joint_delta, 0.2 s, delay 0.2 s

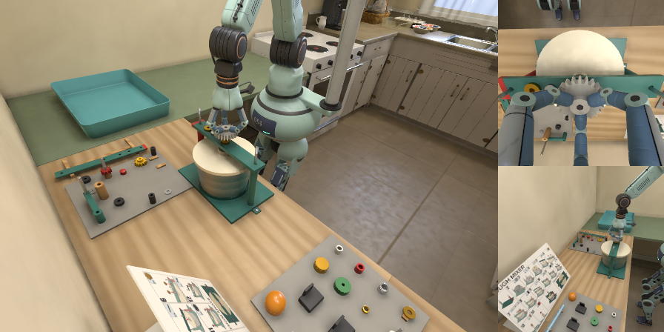R joints -19 17 114 -4 44 -38, 408 142 232, 0 -1 -100, 50 86 -1, 23, tips 0 -21 132, 16 9 131, -17 10 132. Torso joints 306. Base. Camera 829 668 661, -55 -53 -64, -74 67 7

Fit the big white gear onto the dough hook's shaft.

R501509506499484500485t500508496i489494493m511492492 B500500500
